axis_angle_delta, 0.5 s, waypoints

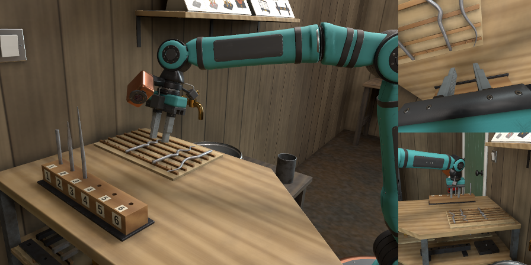R 777 156 966, 10 25 -96, -93 36 0, 36. Base. Camera 409 942 1282, 29 -90 -33, -95 -32 4

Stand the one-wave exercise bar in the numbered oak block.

position: -7.9 -11.4 -4.7; rotation: -0.93 0.36 0.01 38.5
base: 0.0 0.0 0.0
